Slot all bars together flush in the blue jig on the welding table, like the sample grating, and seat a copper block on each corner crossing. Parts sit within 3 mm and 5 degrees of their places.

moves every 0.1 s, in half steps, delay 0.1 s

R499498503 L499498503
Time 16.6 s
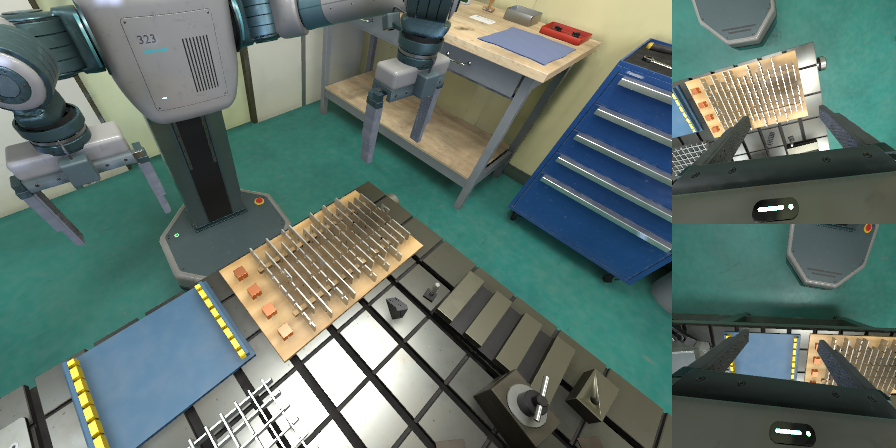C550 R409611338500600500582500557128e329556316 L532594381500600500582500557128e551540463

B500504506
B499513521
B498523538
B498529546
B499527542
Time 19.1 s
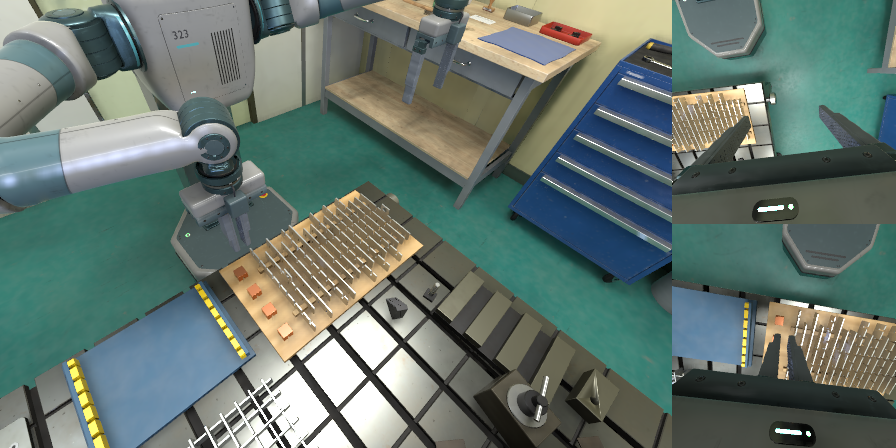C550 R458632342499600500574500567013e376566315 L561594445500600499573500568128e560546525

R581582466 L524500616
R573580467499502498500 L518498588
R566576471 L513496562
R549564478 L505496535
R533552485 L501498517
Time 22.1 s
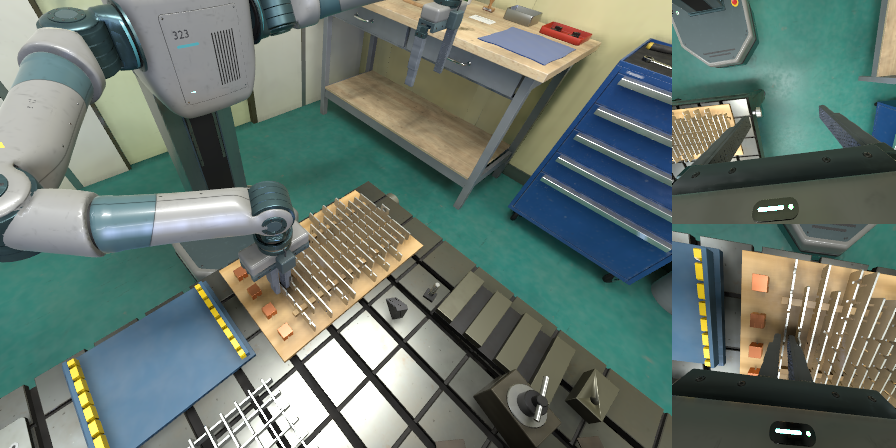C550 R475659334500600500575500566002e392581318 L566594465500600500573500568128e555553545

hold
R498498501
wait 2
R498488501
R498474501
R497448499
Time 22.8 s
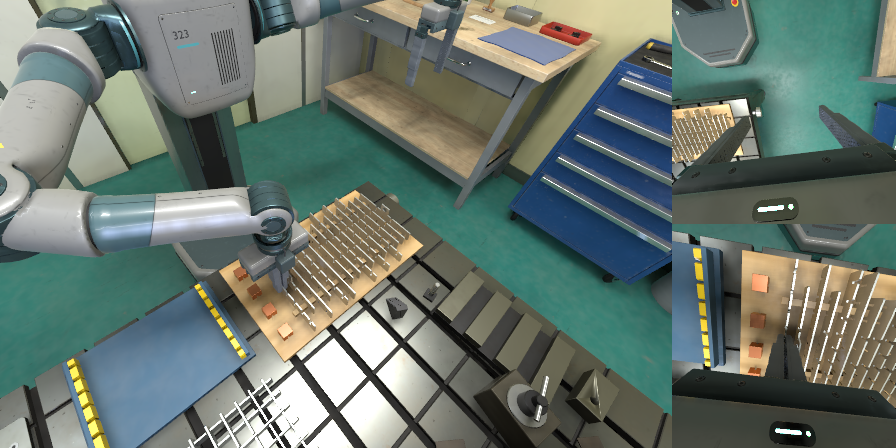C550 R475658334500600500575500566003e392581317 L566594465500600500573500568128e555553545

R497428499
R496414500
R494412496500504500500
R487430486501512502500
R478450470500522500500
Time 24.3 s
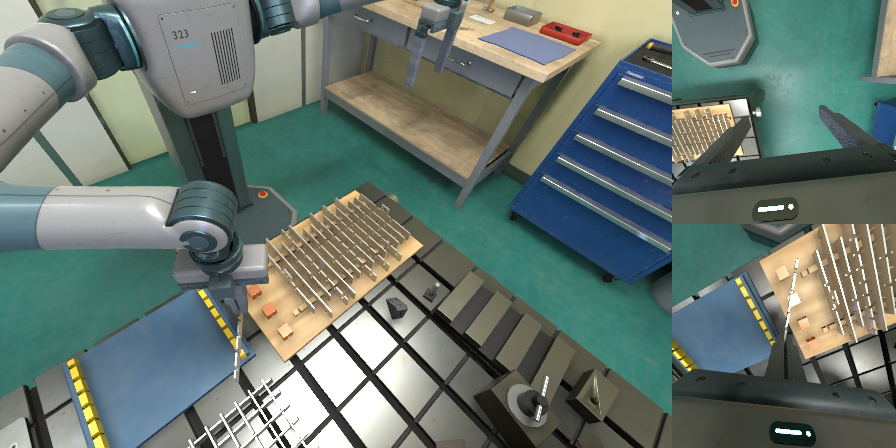C550 R458641310500600500600500505003e373571315 L566594465500600500573500568128e555553545

R451498434499554498500
R451498434500554500500
R449498435500554500500
R449496435500554500500
R449496435498552501500
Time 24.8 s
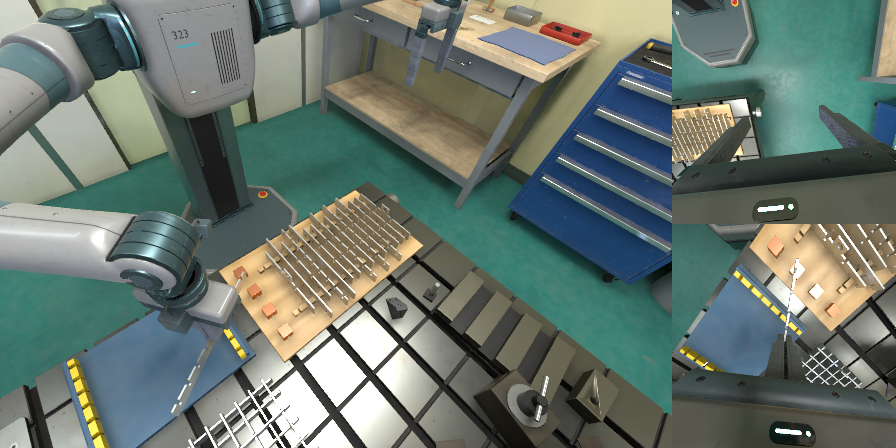C550 R449641297500600500595500469003e365572315 L566594465500600500573500568128e555553545

R451496434498554501500e474494501
R451498434498554501500
R451498434499554498500
R453500440499550498500
R458504446499544498500
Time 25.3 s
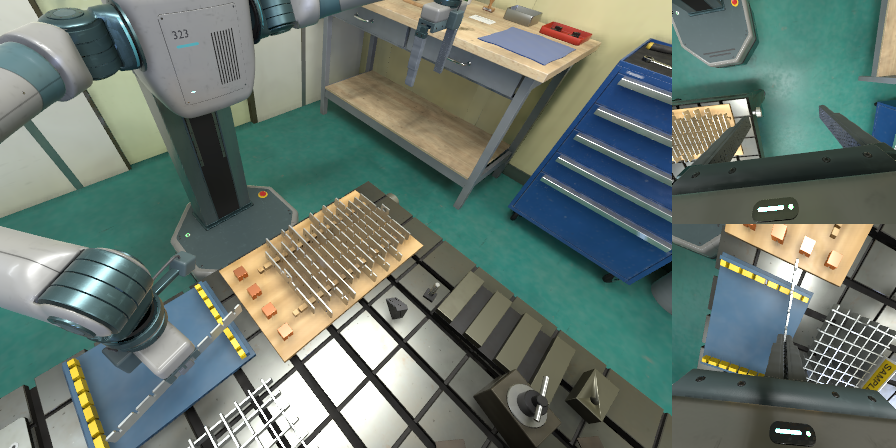C550 R440641284500600500578500437003e360571315 L566594465500600500573500568128e555553545

R468514457500534500500
R476526471498524501500
R486534484498514501500
R493538494
R497532497
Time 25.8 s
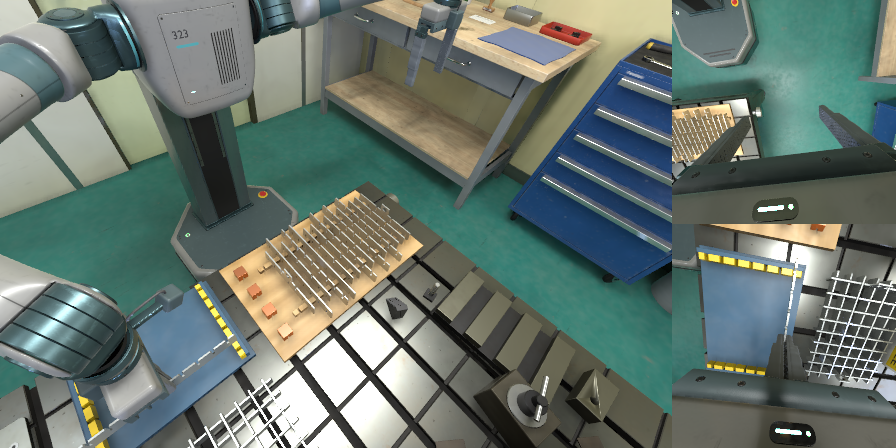C550 R435646279500600499566500425003e358574315 L566594465500600500573500568128e555553545

R498522501
hold
hold
hold
hold
hold
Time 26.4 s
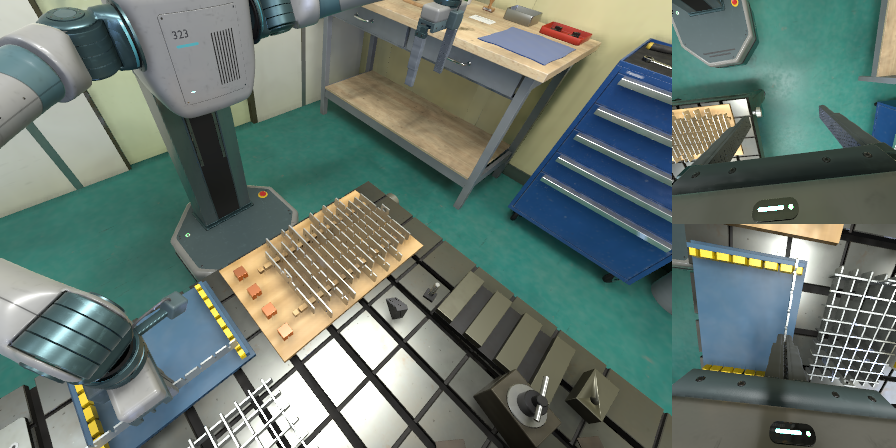C550 R435649278500600499566500425003e358575315 L566594465500600500573500568128e555553545

hold
R501498502
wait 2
R498508501
R496518502501502502500
R496528502
R498530501499502503500
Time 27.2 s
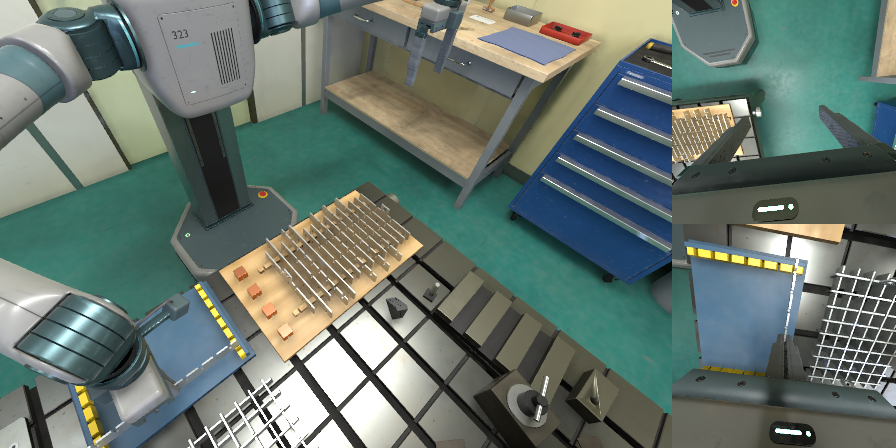C550 R435652279499600500566500425003e359576315 L566594465500600500573500568128e555553545

R499526503
R501520502
R499518503
R498520501501500497500
R498520501
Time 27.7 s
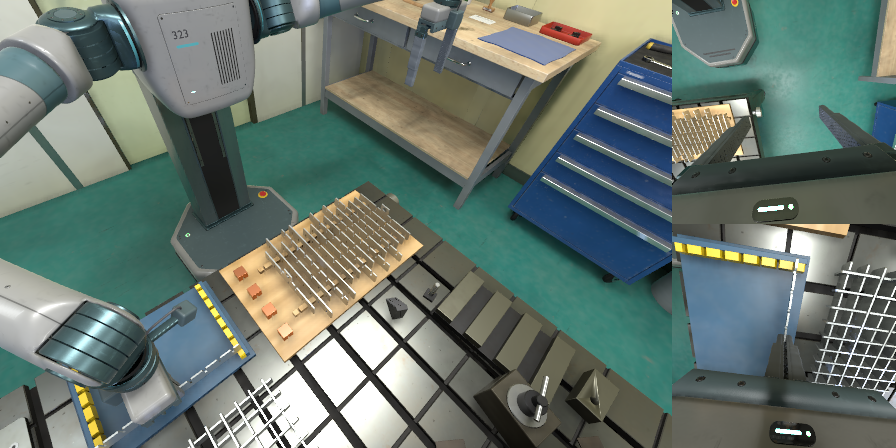C550 R436657279498600499566500424003e360578315 L566594465500600500573500568128e555553545

R498520501503500497510
R498512501
hold
hold
hold
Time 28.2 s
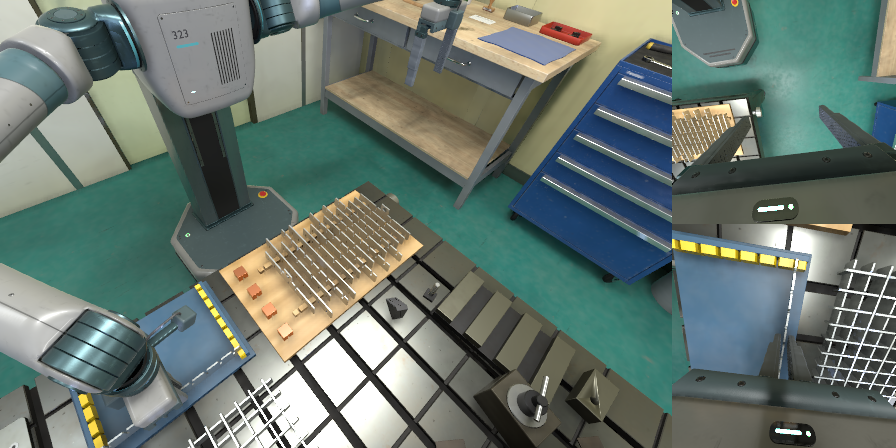C550 R436659279500600500566500424013e360580316 L566594465500600500573500568128e555553545

R498500501
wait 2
R498488501
R498476501
R499454503
R502438505500502500500
R511430515500508500500
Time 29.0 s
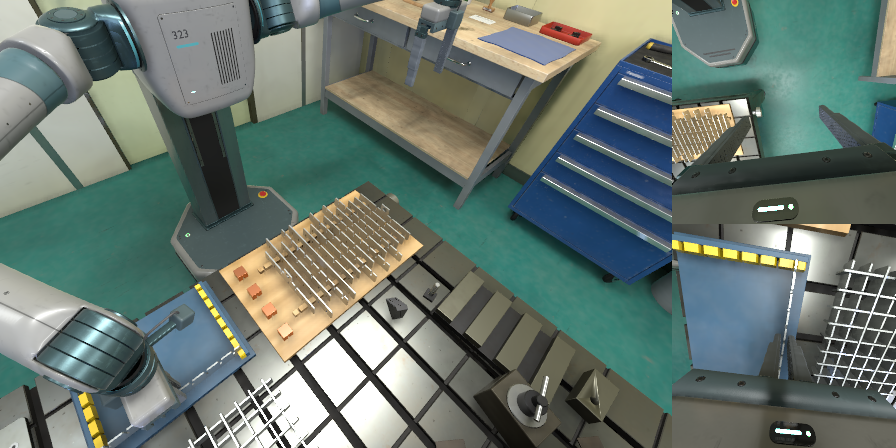C550 R435657279500600500566500424013e359579316 L566594465500600500573500568128e555553545

R519434527500516500500e510470498
R533454544500528500500e521478497
R547472560500538500500e525482497
R556488571500544500500e534494498
R561494578500548500500
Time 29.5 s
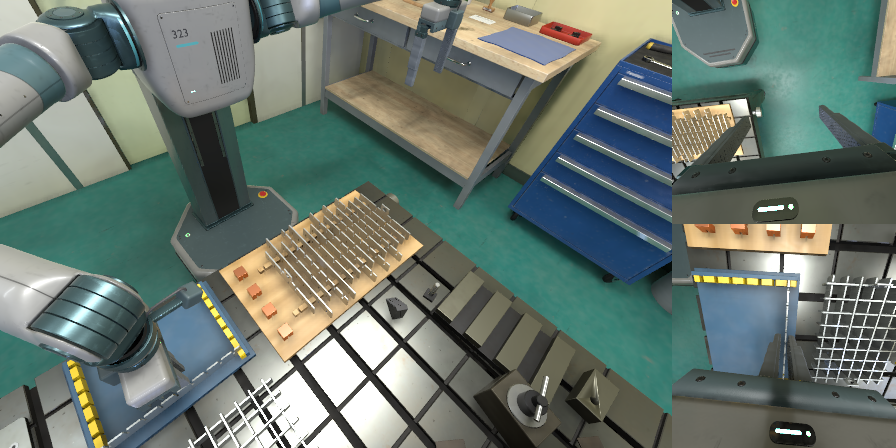C550 R440646284500600500556500417013e360574315 L566594465500600500573500568128e555552545

R563496581500550500500
R563498581500552500500
R564498583502552499500
R565498582502552499500
R565498582502550499500
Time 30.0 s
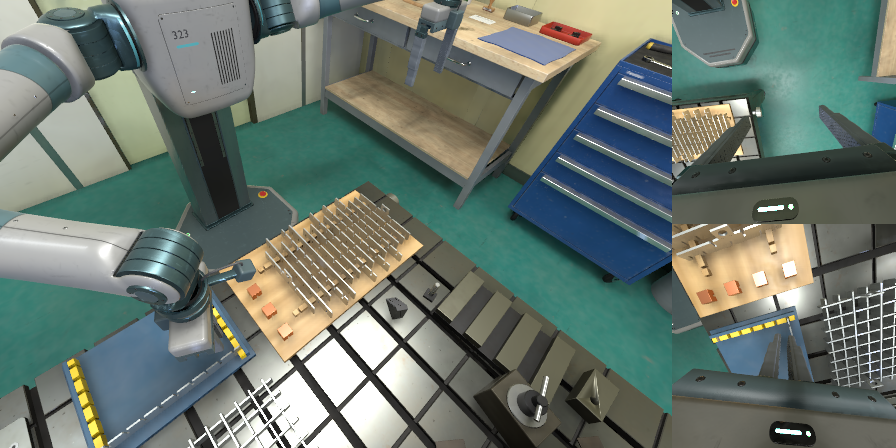C550 R454646301500600500522500402013e371574315 L566594465500600500573500568128e555553545

R565498581500550500500
R564498583500550500500
R564498583500552500500e569500506
R563500581500552500500e569500508
R563500581500552500500e575498510
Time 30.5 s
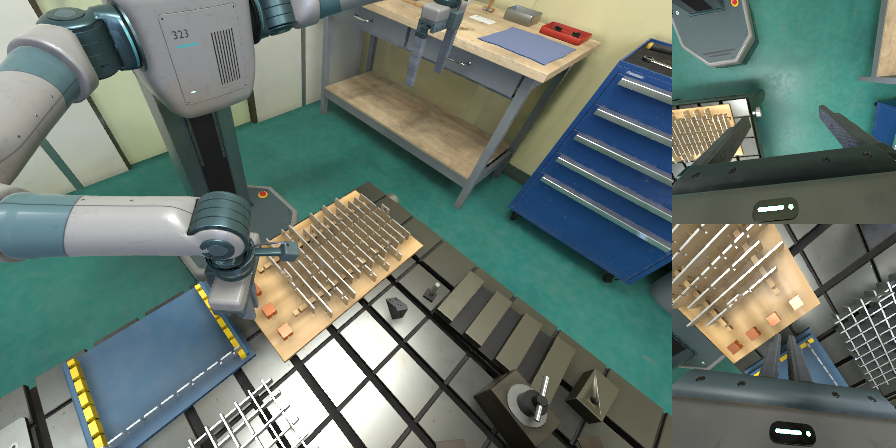C550 R467646317500600500488500401013e383574316 L566594465500600500573500568128e555552545

R563500581499552498500
R565498582499552498500
R564496583499550498500
R563498581500550500500
R562498580500550500500
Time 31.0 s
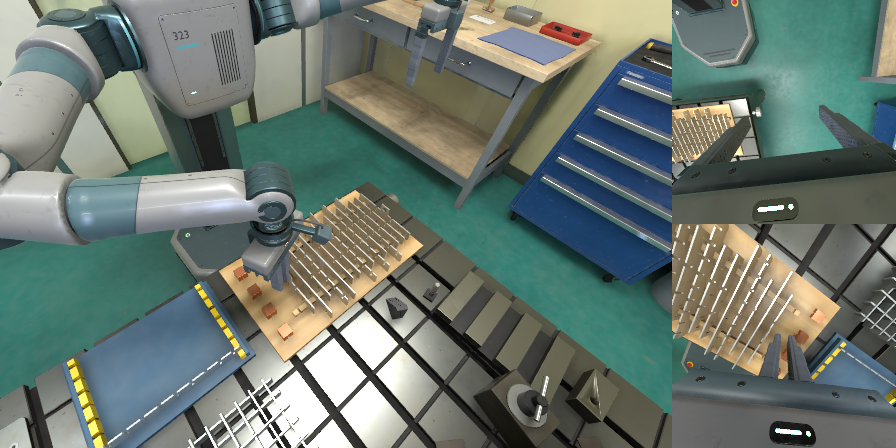C550 R478646331500600499457499410013e394574318 L566594465500600500573500568128e555553545

R561500578500550500500
R556502571500546500500
R548506564499540498500
R535516548501530497500
R523526531501520497500
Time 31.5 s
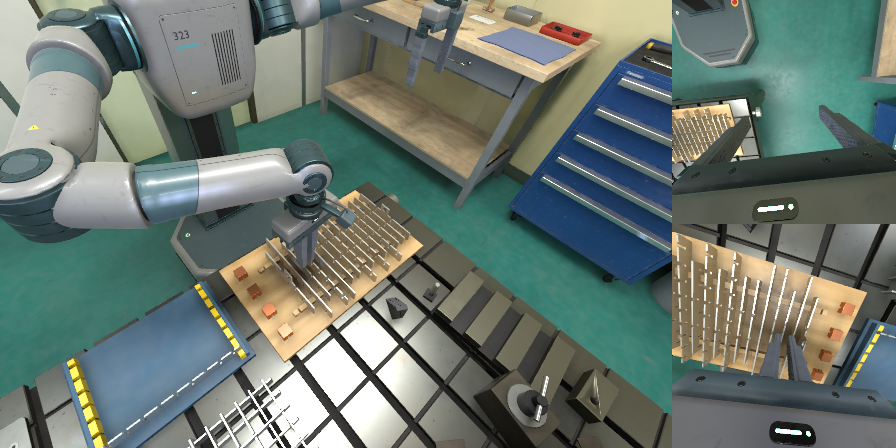C550 R491647346499600499429499429013e410576323 L566594465500600500573500568128e555553545

R512536517
R503538507
R499532503
R498520501
R498510501
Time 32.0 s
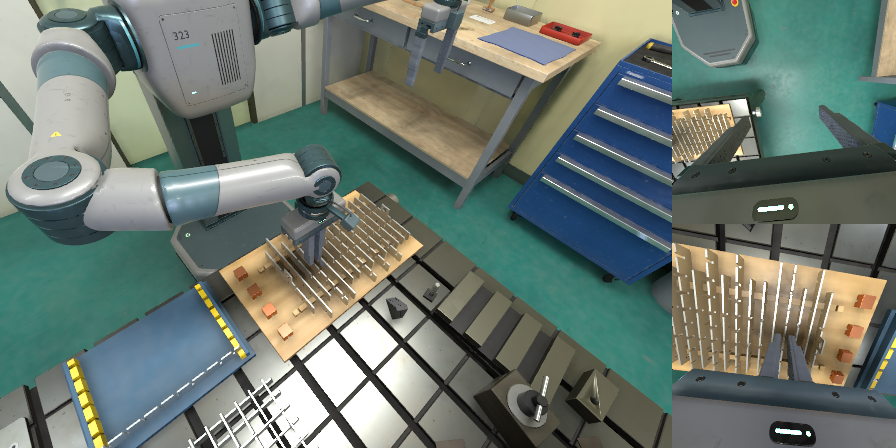C550 R493653349500600500425500434013e412580324 L566594465500600500573500568128e555553545

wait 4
R497498499
hold
R497498497
hold
hold
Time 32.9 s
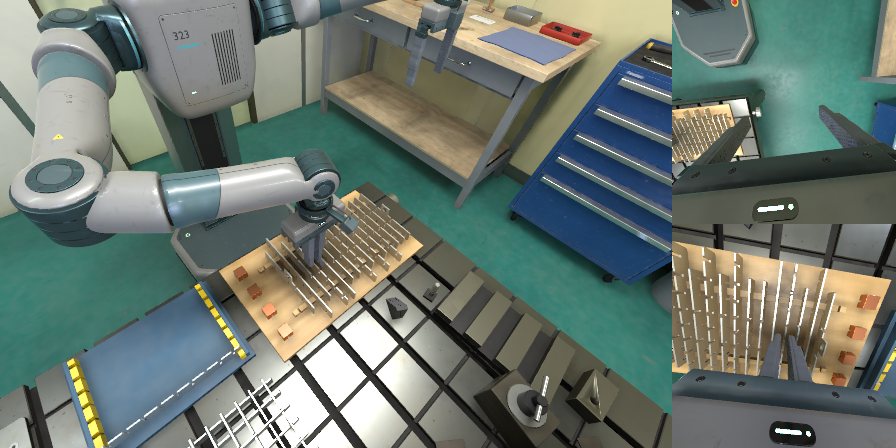C550 R493654349500600500425500434013e412580324 L566594465500600500573500568128e555553545

hold
hold
R496504502
R496510502
R496518502
R498524501
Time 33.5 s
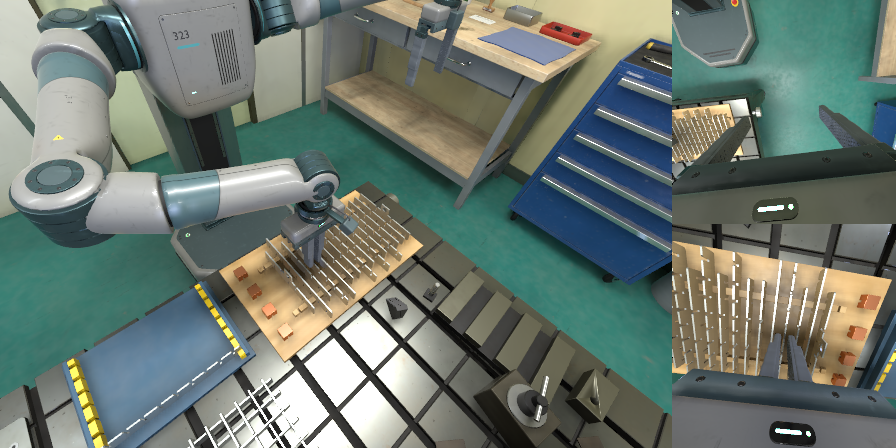C550 R493655349500600500425500434013e412581324 L566594465500600500573500568128e555553545

R498524501
R498520501
R497512499
hold
hold
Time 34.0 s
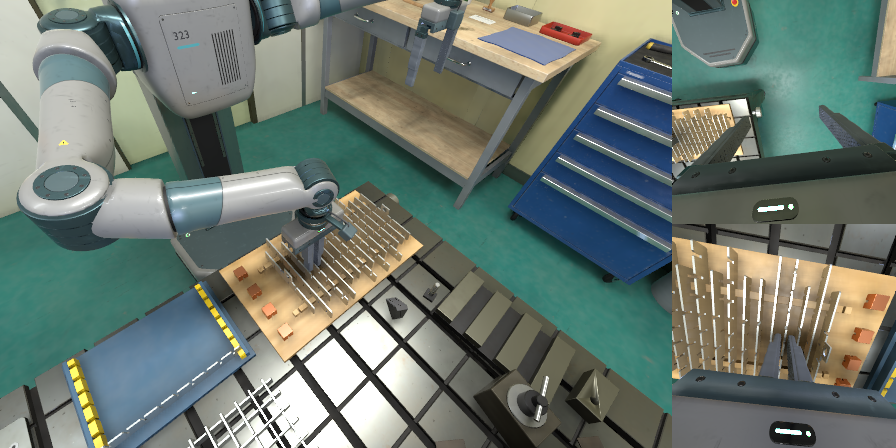C550 R493659349500600500425500434013e412583324 L566594465500600500573500568128e555553545

R498498501500500500487
R498498501
hold
hold
hold
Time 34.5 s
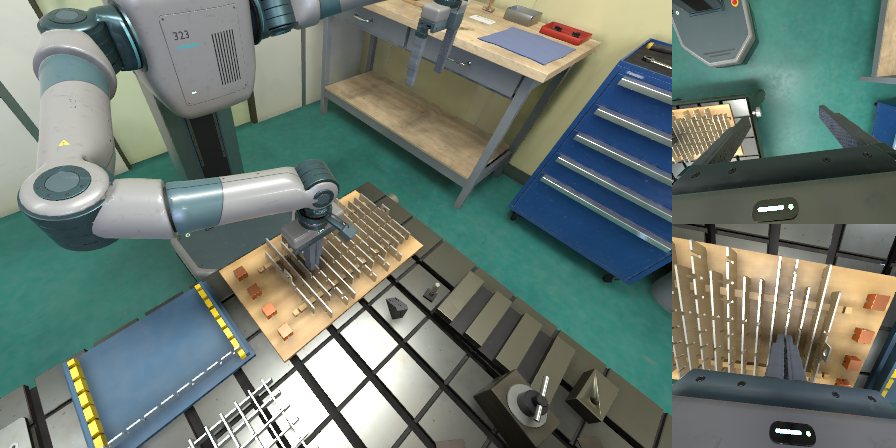C550 R493659349500600500425500434003e412583324 L566594465500600500573500568128e555553545

hold
R498488501
R498474501
R498450501
R497430499
R490412493500496500500e493450494
R482408484500490500500e484446489
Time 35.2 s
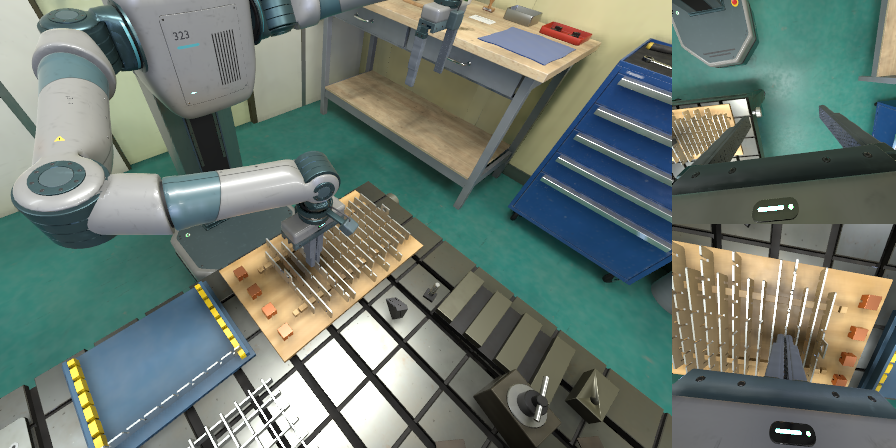C550 R493652349500600500425500434003e412578323 L566594465500600500573500568128e555553545

R468424468500480500500e467454486 Le500492496
R454452455500470500500e454470481
R441474441500460500500
R432488432500454500500
R428494427500450500500
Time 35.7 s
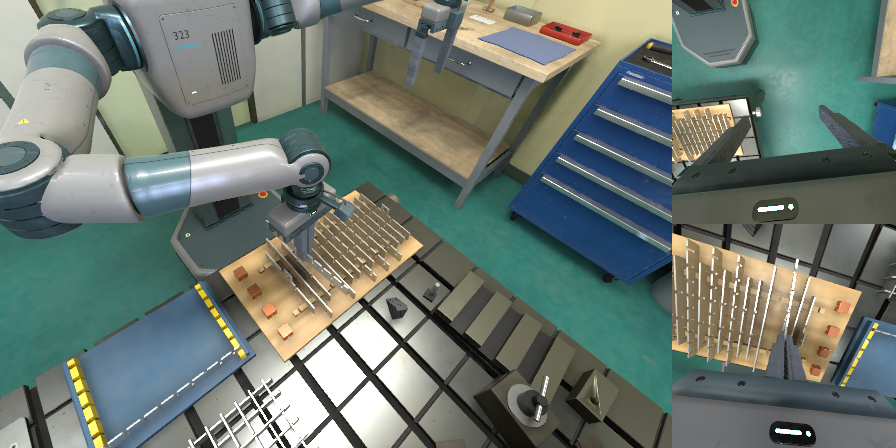C550 R487641343500600500435500424003e405572321 L566594465500600500573500568128e555552545

R425496426501448502500
R424496424501448502500
R424498422500448500500
R424498422500448500500
R424498422500448500500
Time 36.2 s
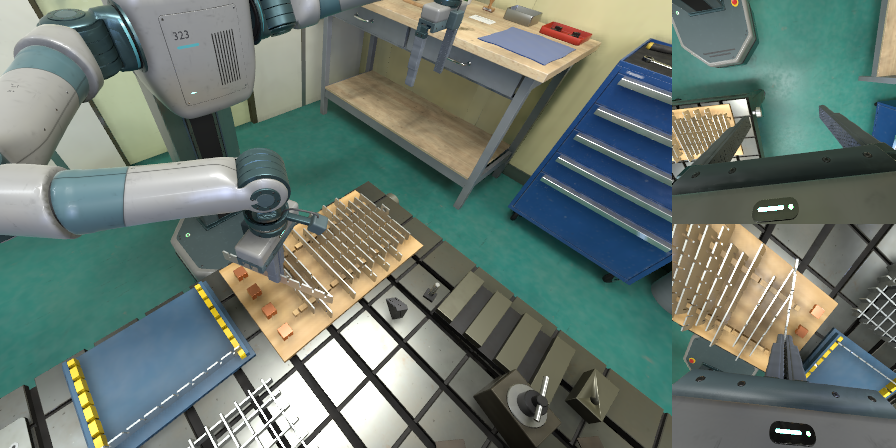C550 R474641329500600500465500406003e389572316 L566594465500600500573500568128e555552545

R424498424500448500500
R424498424500448500500
R424498424500448500500
R424496424500448500500
R424496424500446500500e438492499
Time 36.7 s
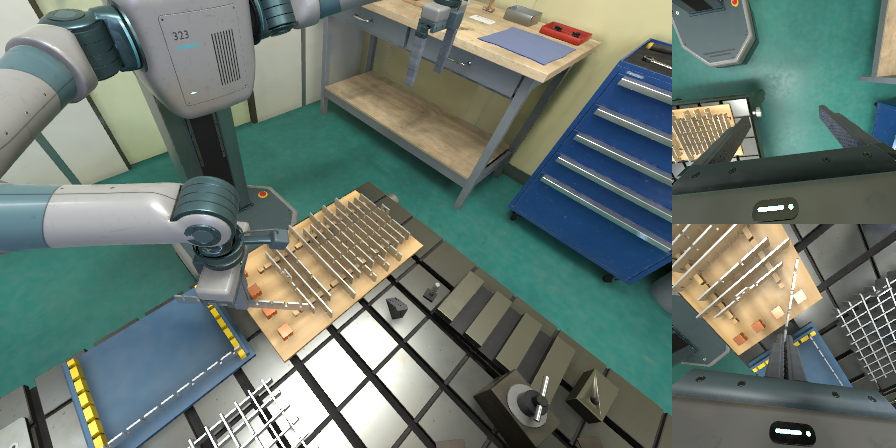C550 R458641312500600500503500400003e371573315 L566594465500600500573500568128e555552545

R424496424500446500500
R424496422500448500500
R424498424500448500500
R424498424498448501500
R427498425498448501500
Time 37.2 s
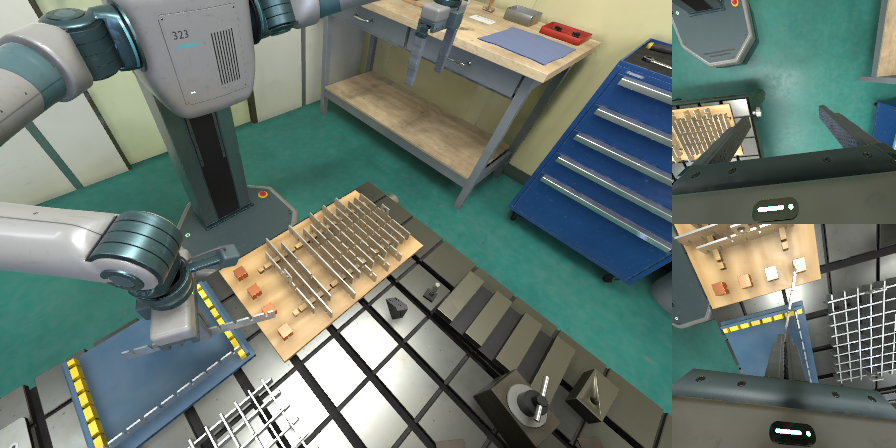C550 R443641297500600501538501407003e359572315 L566594465500600500573500568128e555552545

R432500432498452501500
R441504441500458500500
R454516457500470500500
R470526472500480500500
R485536485
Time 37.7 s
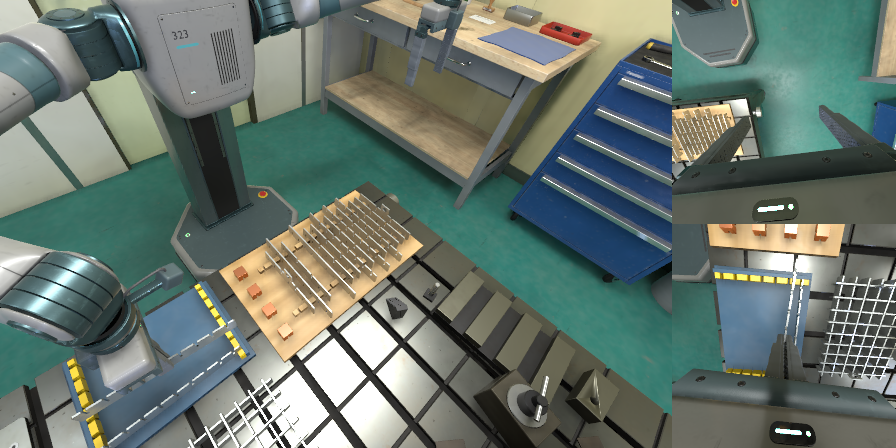C550 R432642285500600501563501422003e352573316 L566594465500600500573500568128e555552545

R492538493
R497532497
R498520501499498498500
R498510501
hold
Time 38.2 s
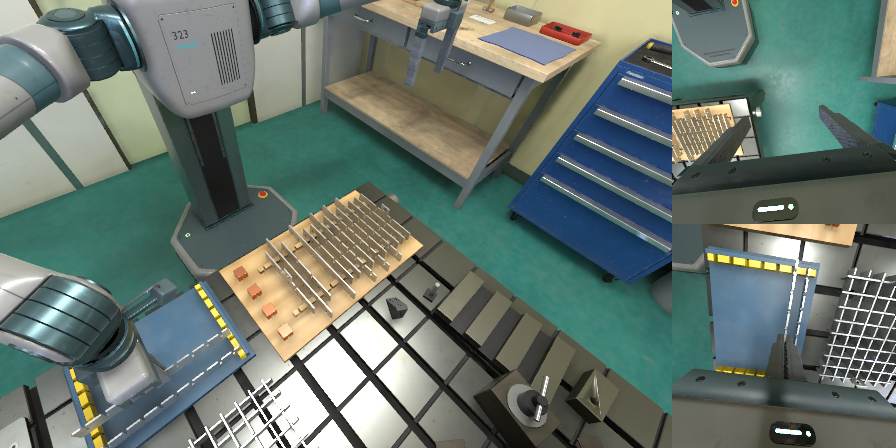C550 R431649284500600500565500424003e352575316 L566594465500600500573500568128e555552545

hold
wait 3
R500496504
hold
hold
hold
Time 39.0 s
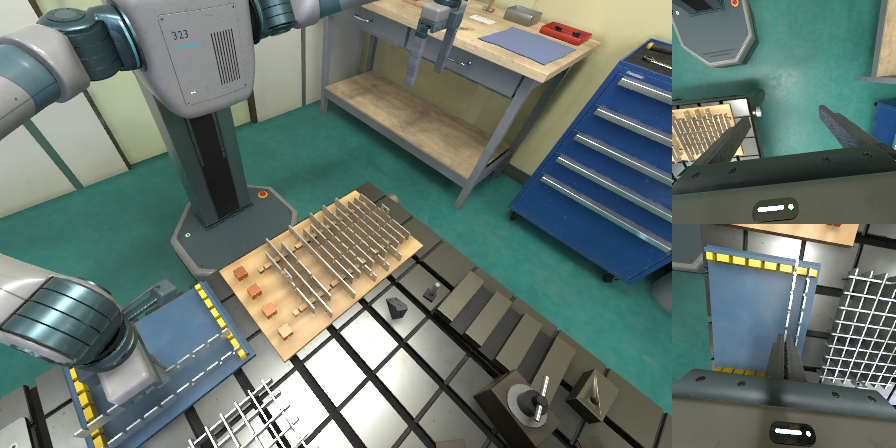C550 R431649284500600500566500424003e352576316 L566594465500600500573500568128e555552545

hold
R499508503
R499518503502500499500
R499528503
R501530502501498497500
R498526501
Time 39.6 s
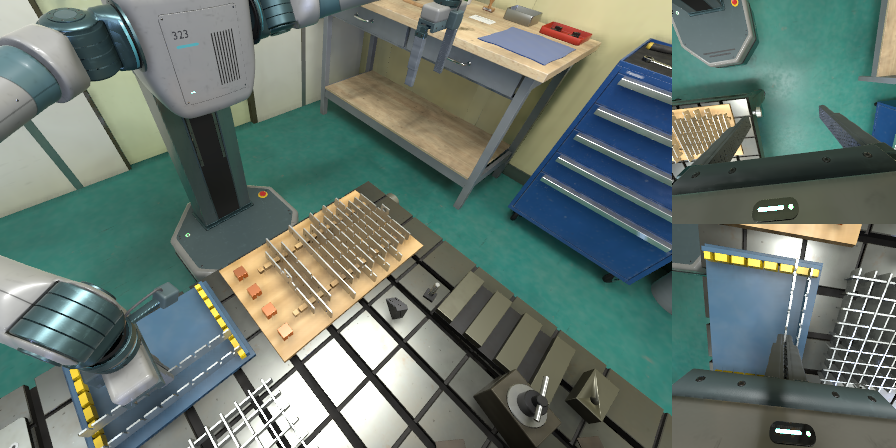C550 R431653284501600501566500425003e352577316 L566594465500600500573500568128e555552545

R497522499
R496518500500500500500
R498520501
R499520503497500503500
R499522503497500503510
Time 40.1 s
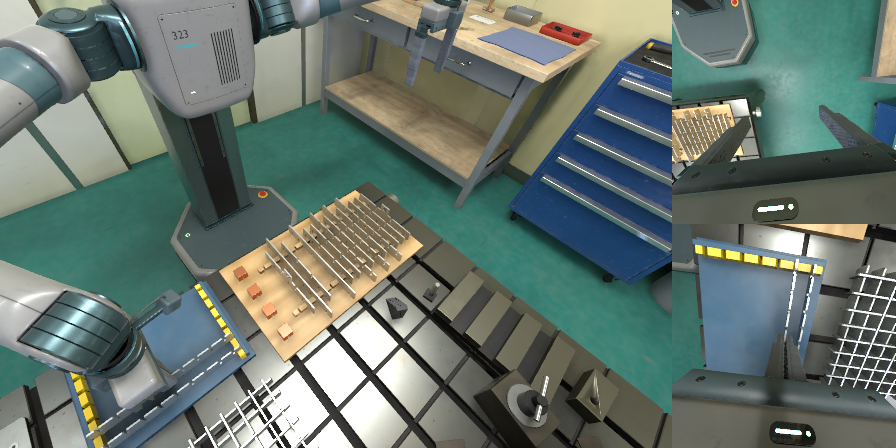C550 R431658284501600501566500425003e352579317 L566594465500600500573500568128e555552545

hold
hold
hold
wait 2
R501488502
R501476502
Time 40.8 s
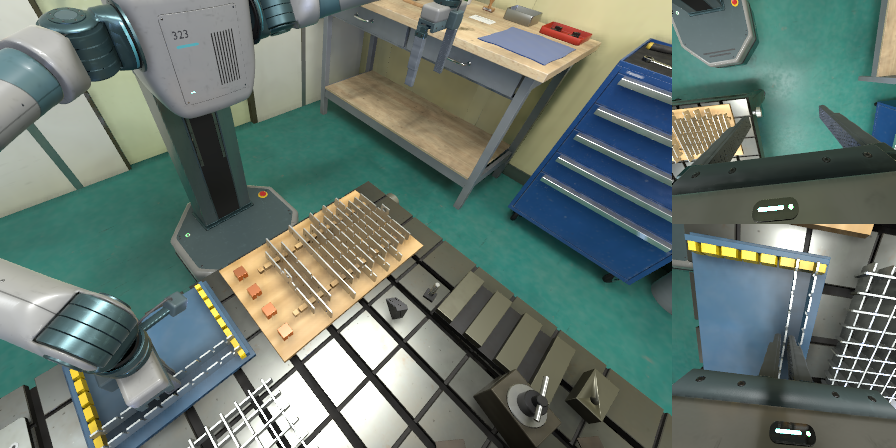C550 R431660284500600500566500425013e353580317 L566594465500600500573500568128e555552545

R501454502e505478498
R502436505500502500500e505472498
R514430516500508500500e509468496 Le503504497
R527436530498516501500
R546456549498526501500
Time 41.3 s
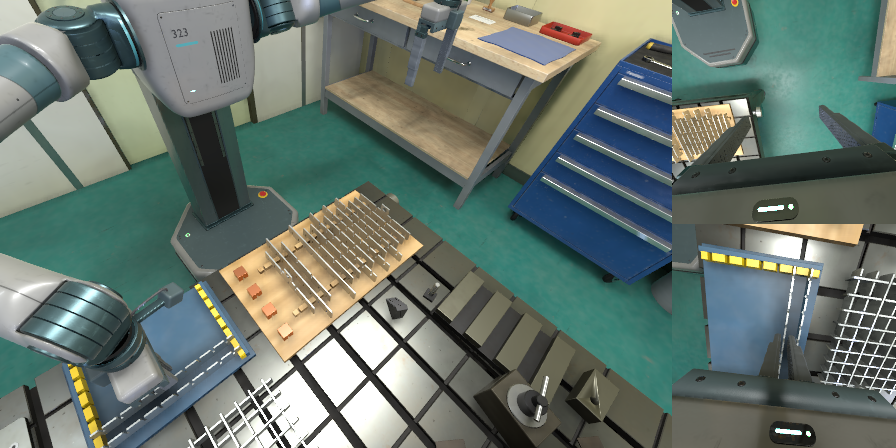C550 R432651285500600500565500424013e353576316 L566594465500600500573500568128e555552546

R563472566500536500500
R577488579500544500500
R585494587500548500500
R587498592500550500500
R588498594500552500500e580502497
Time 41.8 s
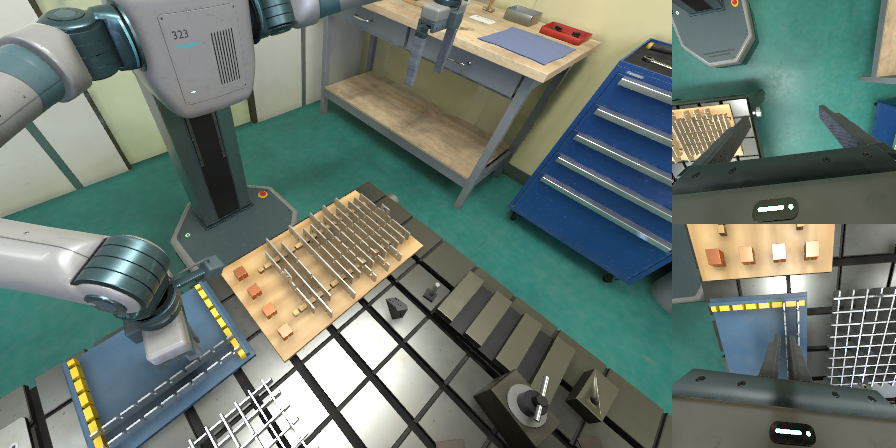C550 R445646298499600499543500409013e364574315 L566594465500600500573500568128e555552545

R589498596502552499500e585500499
R591498595501552497500
R591498595499552498500
R591498595499552498500
R591498595500552500500
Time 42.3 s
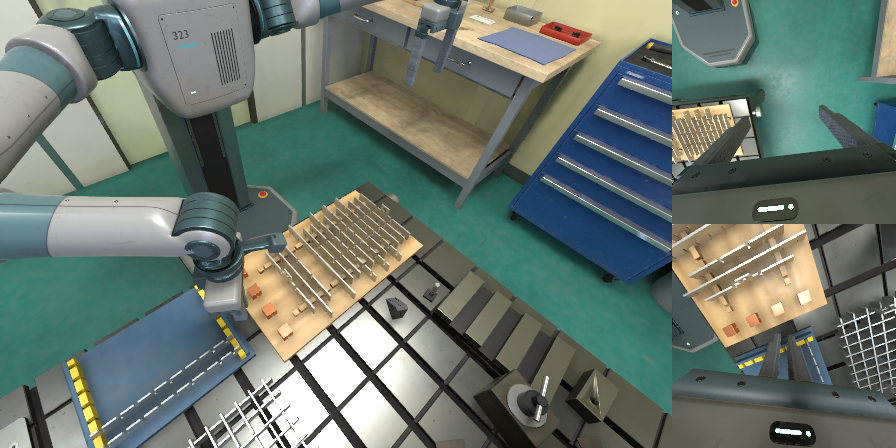C550 R461646315500600500512500401013e376574315 L566594465500600500573500568128e555553545

R591498595502552499500
R591498595502552499500
R591498595499552498500
R591498595499552498500e605500529
R591498595499552498500
